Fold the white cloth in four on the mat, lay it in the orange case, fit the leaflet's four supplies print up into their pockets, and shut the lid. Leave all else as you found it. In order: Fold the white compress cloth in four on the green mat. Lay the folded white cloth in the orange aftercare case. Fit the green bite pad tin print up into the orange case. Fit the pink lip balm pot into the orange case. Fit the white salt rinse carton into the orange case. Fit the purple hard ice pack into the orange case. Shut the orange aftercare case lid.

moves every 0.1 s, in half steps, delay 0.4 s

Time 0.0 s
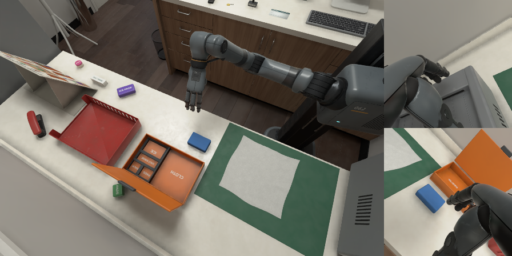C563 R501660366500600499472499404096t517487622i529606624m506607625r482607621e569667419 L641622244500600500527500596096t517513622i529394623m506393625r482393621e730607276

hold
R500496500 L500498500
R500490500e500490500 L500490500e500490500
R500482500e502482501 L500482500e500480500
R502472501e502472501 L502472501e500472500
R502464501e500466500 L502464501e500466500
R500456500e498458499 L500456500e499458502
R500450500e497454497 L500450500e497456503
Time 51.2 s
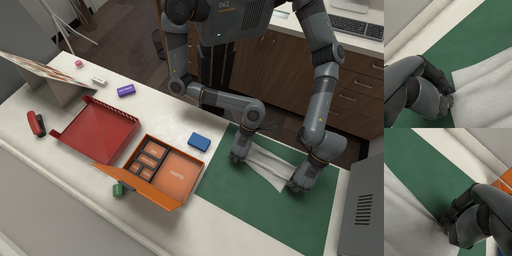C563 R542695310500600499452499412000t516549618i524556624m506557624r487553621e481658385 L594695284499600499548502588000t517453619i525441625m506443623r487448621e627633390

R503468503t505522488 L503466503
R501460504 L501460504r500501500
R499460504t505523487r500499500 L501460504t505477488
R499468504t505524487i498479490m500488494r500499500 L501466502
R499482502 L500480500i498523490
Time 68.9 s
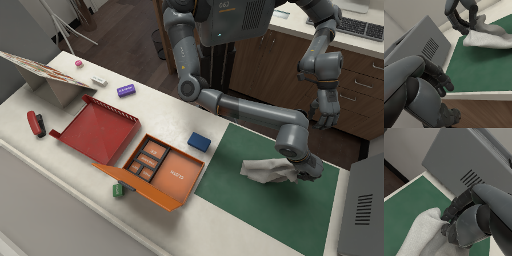C563 R587664287499600500592501461000t517545621i525560625m506559624r487554621e497626352 L617667337502598483488517598032t517477623i526429625m506429624r485429621e649636452

R517432492
R514446496
R507470498
hold
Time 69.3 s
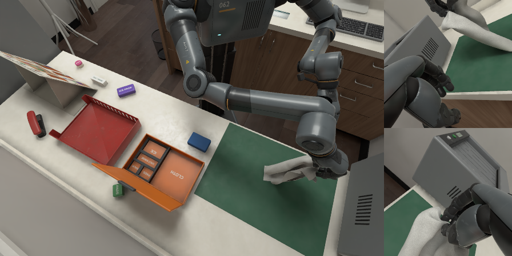C563 R592645285499600500592501461000t517545621i525560625m506559624r487554621e503616348 L617667337502598483488517598032t517477623i526429625m506429624r485429621e649636452

hold
hold
hold
hold
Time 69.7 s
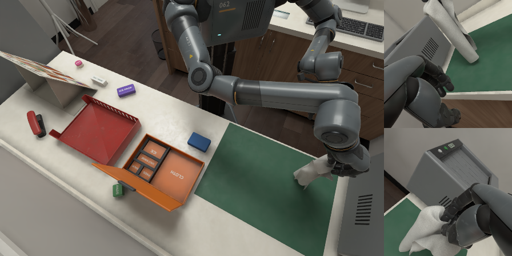C563 R595633284500600499592500461000t517545621i525560625m506559624r487554621e507610347 L617667338502598483488517598032t517477623i526429625m506429624r485429621e649636452

hold
hold
hold
hold
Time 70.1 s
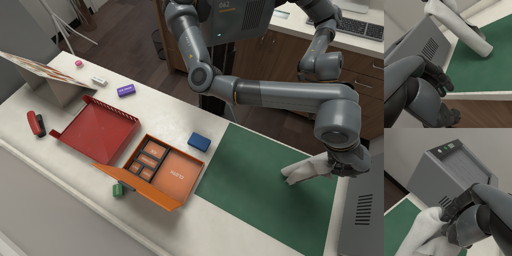C563 R595633284500600499592500461000t517545621i525560625m506559624r487554621e507610347 L617667337502598483488517598032t517477623i526429625m506429624r485429621e649636452

hold
R500498500
hold
hold
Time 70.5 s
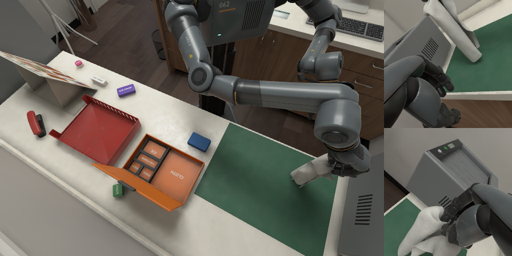C563 R595633284500600499592500461000t517545621i525560625m506559624r487554621e507610347 L617667337502598483488517598032t517477623i526429625m506429624r485429621e649636452

hold
hold
hold
hold
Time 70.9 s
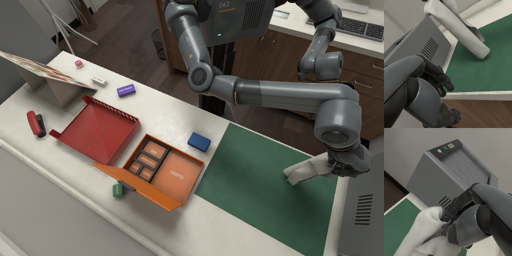C563 R595633284500600499592500461000t517545621i525560625m506559624r487554621e507609347 L617667337502598483488517598032t517477623i526429625m506429624r485429621e649636452

hold
hold
hold
hold
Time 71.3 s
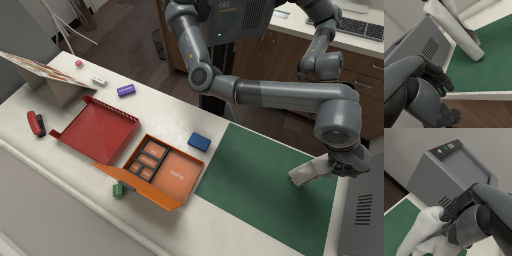C563 R595633284500600499592500461000t517545621i525560625m506559624r487554621e507609347 L617667337502598483488517598032t517477623i526429625m506429624r485429621e649636452

hold
hold
hold
hold
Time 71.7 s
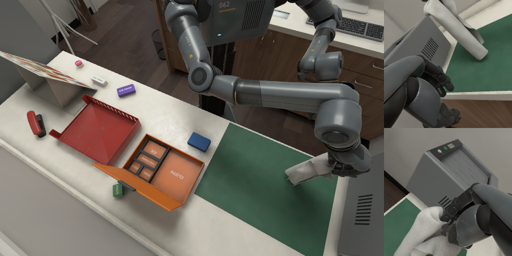C563 R595633284500600499592500461000t517545621i525560625m506559624r487554621e507609347 L617667337502598483488517598032t517477623i526429625m506429624r485429621e649636452

hold
hold
hold
hold
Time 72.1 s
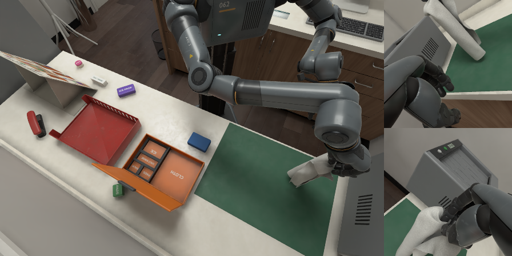C563 R595633284500600499592500461000t517545621i525560625m506559624r487554621e507609347 L617667337502598483488517598032t517477623i526429625m506429624r485429621e649636452

hold
hold
hold
hold
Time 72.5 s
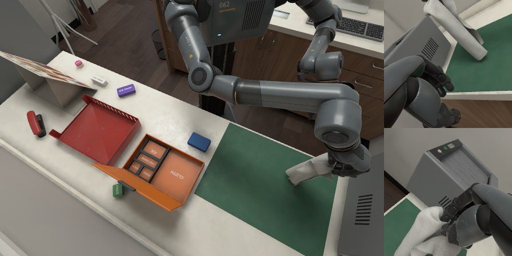C563 R595633284500600499592500461000t517545621i525560625m506559624r487554621e507609347 L617667337502598483488517598032t517477623i526429625m506429624r485429621e649636452

hold
hold
hold
hold
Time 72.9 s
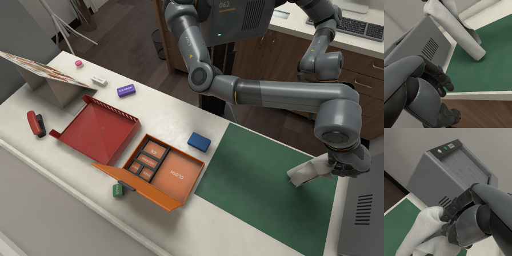C563 R595633284500600499592500461000t517545621i525560625m506559624r487554621e507609347 L617667337502598483488517598032t517477623i526429625m506429624r485429621e649636452

hold
R479508506
R457516512
R439522515
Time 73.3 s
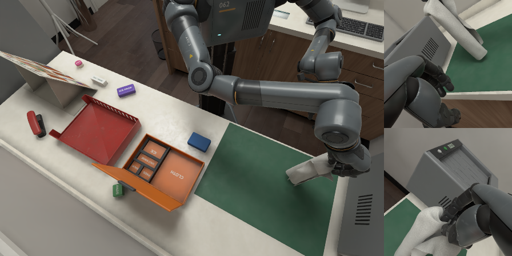C563 R595633284500600499592500461000t517545621i525560625m506559624r487554621e507609347 L617667337502598483488517598032t517477623i526429625m506429624r485429621e649636452

R432522518
R432528520
R434532520502500501500
R436532521
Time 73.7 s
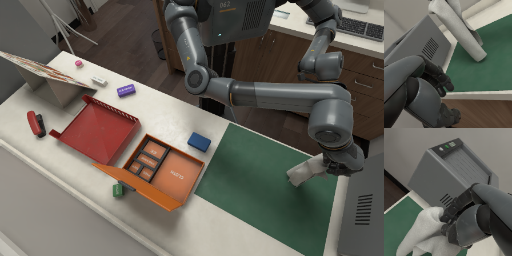C563 R590636286500600499592500461000t517545621i525560625m506559624r487554621e498616347 L617667337501598483488517598032t517477623i526429625m506429624r485429621e649636452

R437534521
R438536519
R438538519
R442538520
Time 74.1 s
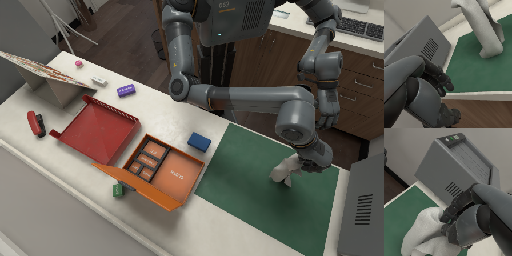C563 R577641289500600499592500461000t517545621i525560625m506559624r487554621e488623349 L617667337502598483488517598032t517477623i526429625m506429624r485429621e649636452

R448540520
R453542519
R455542518
R459538517
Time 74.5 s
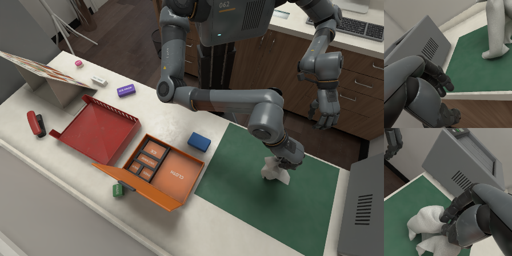C563 R563649294500600499592500461000t517545621i525560625m506559624r487554621e475631354 L617667337502598483488517598032t517477623i526429625m506429624r485429621e649636452

R466532515
R481520509
hold
hold
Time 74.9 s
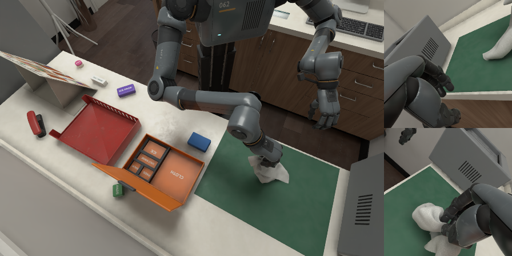C563 R553658298500600499592500461000t517545621i525560625m506559624r487554621e465636361 L617667337502598483488517598032t517477623i526429625m506429624r485429621e649636452

hold
hold
hold
R491506516501504498500
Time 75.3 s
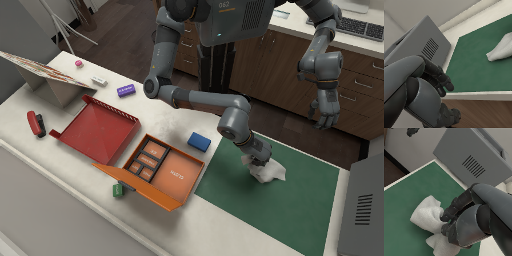C563 R548662300500600499592500461000t517545621i525560625m506559624r487554621e461639364 L617667338502598483488517598032t517477623i526429625m506429624r485429621e649636452

R482512532501506498500
R477516543500508500500 L499500502
R478516548500510500500e465512535
R480516548500510500500e466512538
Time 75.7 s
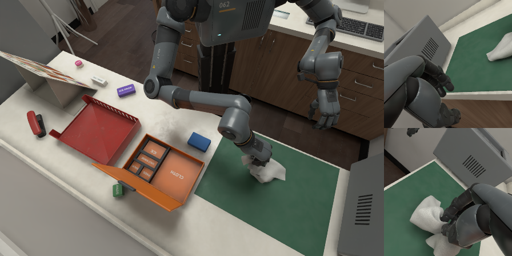C563 R548662300499600499592500461000t517545621i525560625m506559624r487554621e460639365 L617667337502598483488517598032t517477623i526429625m506429624r485429621e649636452

R480516546500508500500
R483516545500508500500
R485516545502508501500
R484516547502508501500
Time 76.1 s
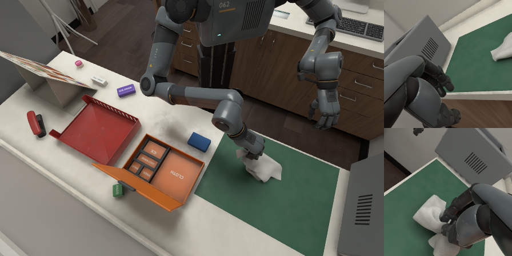C563 R544666309500600499590500456000t517545621i525560625m506559624r487554621e455642371 L617667338502598483488517598032t517477623i526429625m506429624r485429621e649636452

R485514545500508500500
R487514544500508500500
R489512538500508500500
R494508521
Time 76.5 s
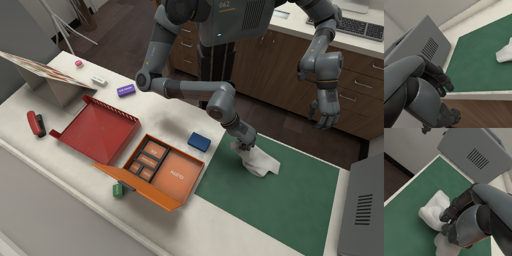C563 R540669319500600499587500450000t517545621i525560625m506559624r487554621e449645380 L617667338502599483488517598032t517477623i526429625m506429624r485429621e649636452

R498502506
hold
hold
hold
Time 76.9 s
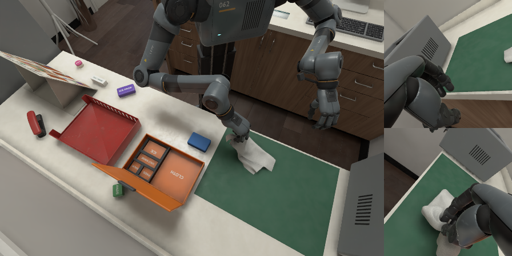C563 R537672328500600499584500445000t517545621i525560625m506559624r487554621e444647389 L617667338502598483488517598032t517477623i526429625m506429624r485429621e649636452

R498480493
R496460484501498498500
R497442476499496498500
R496432470499496498500
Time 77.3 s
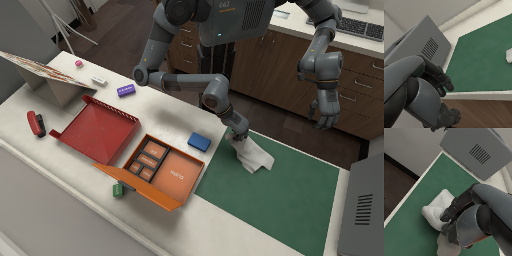C563 R537673329500600499583500445000t517545621i525560625m506559624r487554621e444647389 L617667337502599483488517598032t517477623i526429625m506429624r485429621e649636452

R496430470499496498500
R496430470499498498500
R497430468497498497500
R498432466497496497500
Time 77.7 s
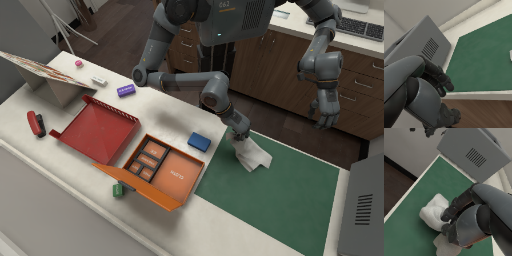C563 R537665326501600499584498446000t517545621i525560625m506559624r487554621e444645385 L617667338502598483488517598032t517477623i526429625m506429624r485429621e649636452

R498438464497496497500
R499442460497496495500
R500446458497496495500
R500450458499496496500
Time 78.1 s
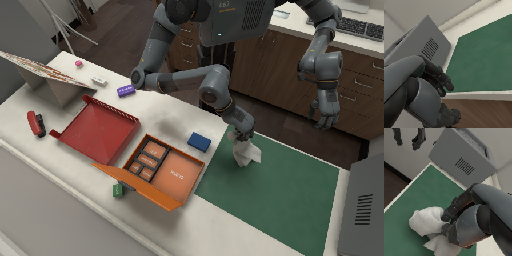C563 R536649319504600497585496448000t517545621i525560625m506559624r487554621e446640377 L617667338502598483488517598032t517477623i526429625m506429624r485429621e649636452

R499456462499496498500
R500464471497498497500
R501480484
hold
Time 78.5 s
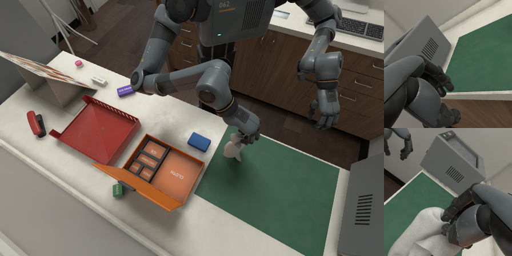C563 R536636310507600495586492450000t517546620i525560625m506559624r487554621e448635369 L617667338502598483488517598032t517477623i526429625m506429624r485429621e649636452

hold
R499500502
hold
hold
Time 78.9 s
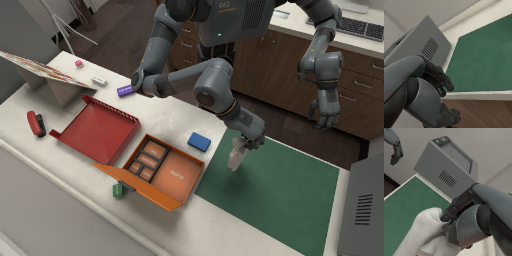C563 R536629304509599494587489452000t517546620i525560625m506559624r487554621e451631364 L617667337502598483488517598032t517477623i526429625m506429624r485429621e649636452

hold
hold
hold
hold
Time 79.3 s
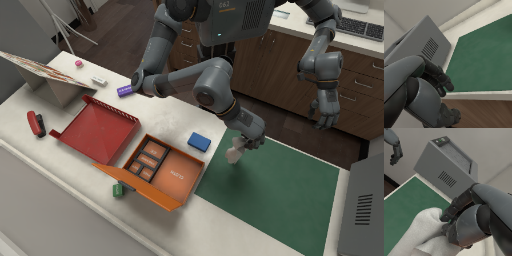C563 R536629304509599494587489452000t517546620i525560625m506559624r487554621e451631364 L617667338502598483488517598032t517477623i526429625m506429624r485429621e649636452

hold
hold
R519512491501498502500
R541528481505496506500
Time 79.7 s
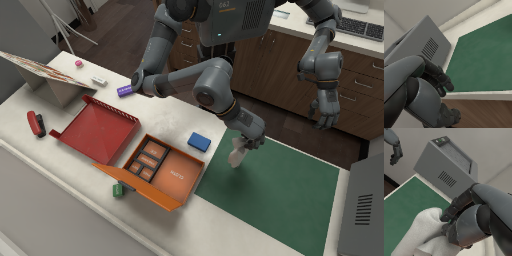C563 R536629304509599494587489452000t517546620i525560625m506559624r487554621e451631364 L617667338502598483488517598032t517477623i526429625m506429624r485429621e649636452

R556538473504496507500
R565542471503496509500
R567544472503498509500i498478490
R564546475502498507500
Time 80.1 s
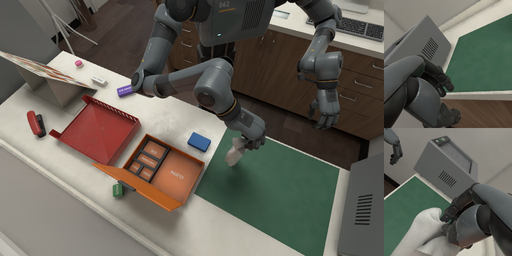C563 R537630303508600495587490453000t517546620i525560625m506559624r487554621e452631363 L617667338502598483488517598032t517477623i526429625m506429624r485429621e649636452

R561548476
R559550478499500502500
R558554480
R560554480
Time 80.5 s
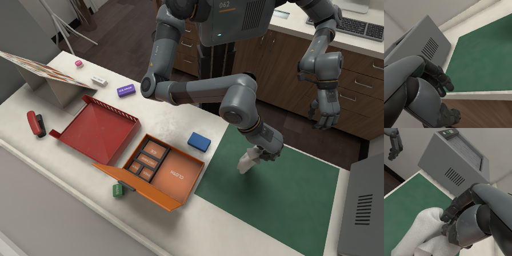C563 R550639297502600499589498455000t517546620i525560625m506559624r487554621e463629356 L617667337502599483488517598032t517477623i526429625m506429624r485429621e649636452

R559556482
R556554481
R553556482
R549556483499500498500
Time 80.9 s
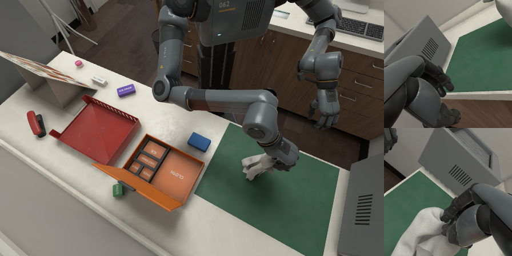C563 R564652292499600500589501455000t517546620i525560625m506559624r487554621e477630353 L617667338502598483488517598032t517477623i526429625m506429624r485429621e649636452

R546558486
R543558488
R543560490
R538558490
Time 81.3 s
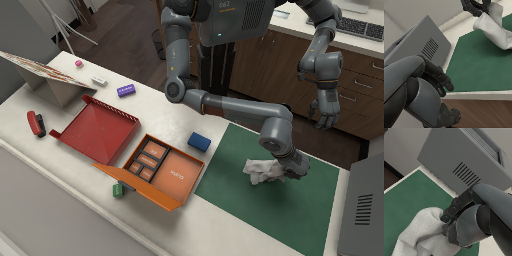C563 R575662288499600500589501455000t517546620i525560625m506559624r487554621e485630353 L617667338502598483488517598032t517477623i526429625m506429624r485429621e649636452

R531556493
R521552494
R514548496
R509546497
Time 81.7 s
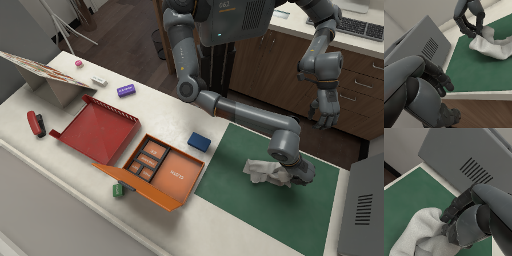C563 R584675285500600500589500455000t517546620i525560625m506559624r487554621e496630354 L617667338502598483488517598032t517477623i526429625m506429624r485429621e649636452

R507544498500500500500
R507538498
R509524497t503518492i499483494m500492497r500502500
R512510495t501501500i499493498m500497499r500505500
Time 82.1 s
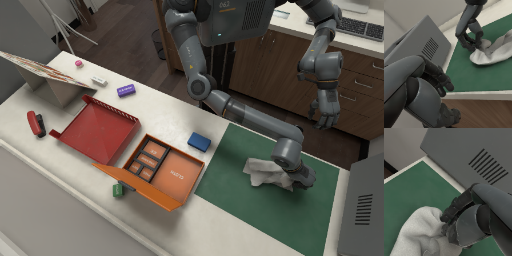C563 R590686284500600500589500455000t517546620i525560625m506559624r487554621e505629356 L617667338502598483488517598032t517477623i526429625m506429624r485429621e649636452

R512502493t500484503i500505500m500506500r499511500
R512502493t500488503i500500499m500501500r500505500
R512504493t500482502i501507500m500507500r499508500
R512502493t500479501i501510500m500510500r499510500
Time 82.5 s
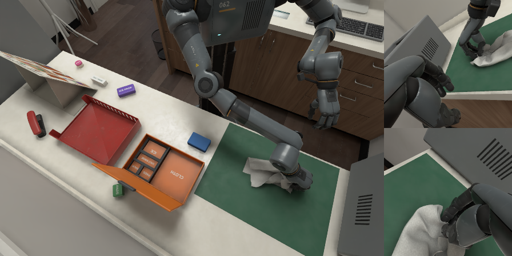C563 R591694283500600500589500455000t517545621i525560625m506559624r487554621e511628357 L617667338502598483488517598032t517477623i526429625m506429624r485429621e649636452

R507502496t500477499i501512500m500512500
R501498498t500479499r499508500
R498480499t500486499e467512486
R491460502t500494500i500503500m500503500r500504500e442518477
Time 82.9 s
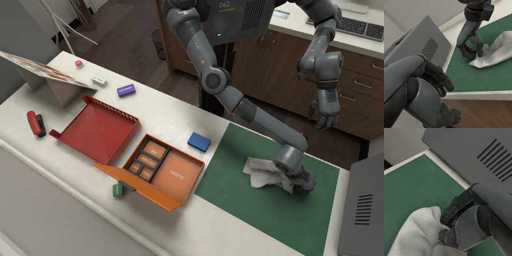C563 R594694282500600500589500455012t517533623i525562624m506562624r486562621e517623358 L617667338502598483488517598032t517477623i526429625m506429624r485429621e649636452

R474444511t500505501m500502500
R455438520t500502501i500500501m500499500
R441438524t500507501i500496500m500497500r500495500
R436440525t500503500i500503500m500503500r500503500
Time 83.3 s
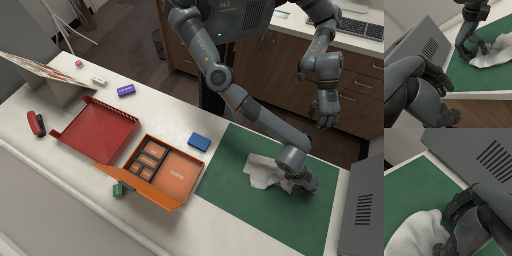C563 R595691281500600499589500455048t517509622i526573624m506574625r485573621e514623356 L617667338502598483488517598032t517477623i526429625m506429624r485429621e649636452

R443450523t500503500
R456462516
R476478510
Ri500501500
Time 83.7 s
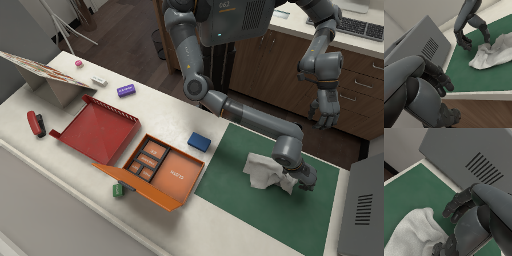C563 R587680284500600499589500455045t517512623i526574625m506574625r485575621e498628353 L617667338502598483488517598032t517477623i526429625m506429624r485429621e649636452

hold
R500500500
R496498501500502500500t500501500i500499500 L499500496r500499500
R481498507500518500500 L492500479500506500500
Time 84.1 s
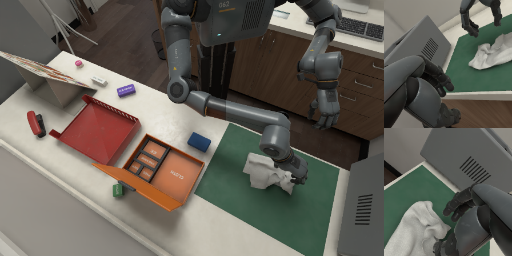C563 R577671288500600499589499455046t517515623i526578625m506578625r485578621e486631353 L617667338502598483488517598032t517477623i526429625m506429624r485429621e649636452

R465496513500536500500i500499500r500499500 L483500458502512499500t500502500i500498500m500498500r500498500
R454496516501550498500t500505500i500498500m500498500 L477500435504518499500
R449498516501556498500t500502500r500498500 L473500423506522500500t500502500i500498500m500498500r500498500
R449500518500556500500t500504500i500498500 L472500419506524500500
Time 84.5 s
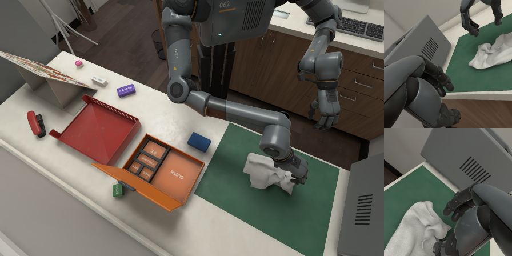C563 R577671288500600499589500455046t517515623i526578625m506578625r485578621e485631353 L617667337502598483488517598032t517477623i526429625m506429624r485429621e649636451

R446498520500556500500t499500500i500499500m500499500 L472500419506524500500t500502500i500498500m500498500
R446498520500556500500e479524527 L472502419504522499500i500499500r500499500
R446500520500558500500r500499500e486522525 L472504419504522499500i500499500r500499500
R446502520499558502500m500499500 L469506420504524499500
